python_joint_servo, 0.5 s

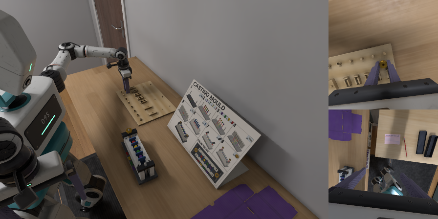R joints 144 62 -101 110 -52 115 -71, 320 -300 314, 0 0 -100, -82 -57 0, 128. L joints 92 104 -95 102 -91 87 28, 292 576 26, 0 0 -100, -49 87 0, 28. Torso joints 330. Base. Camera 599 -490 822, -4 74 -67, 100 6 0
right.servo_j([2.506, 1.081, -1.761, 1.911, -0.914, 2.012, -1.241])
right.gripper.move(0.128)
left.servo_j([1.601, 1.816, -1.656, 1.784, -1.592, 1.520, 0.486])
left.gripper.move(0.028)
torso.move(0.330)
base.move(0.000, 0.000, 0.000)

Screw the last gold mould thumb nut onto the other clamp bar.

right.servo_j([2.505, 1.081, -1.762, 1.911, -0.915, 2.011, -1.243])
left.servo_j([1.670, 1.739, -1.648, 1.811, -1.584, 1.594, 0.612])
left.gripper.move(0.000)
